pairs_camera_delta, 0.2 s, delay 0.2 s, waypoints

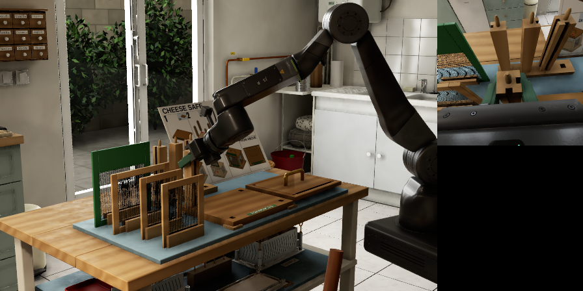R -87 48 1648, -59 45 67, 69 -15 71, 30. Base. Camera 535, 0 -98 -20

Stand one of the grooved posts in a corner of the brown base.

position x=+0 y=+2 z=+0 rotation rx=+0.1 ry=-0.4 rz=-0.3 grip=+20 | base forward=+0 left=+0 turn_left=+0.0
